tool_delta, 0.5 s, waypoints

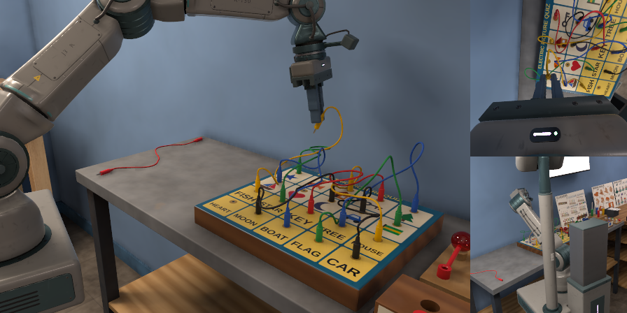R 177 215 844, 16 98 -9, -52 0 -86, 10. Base. Camera 1222, 0 34 94, 100 0 0

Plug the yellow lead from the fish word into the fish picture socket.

R503499578503540492491 B500500500
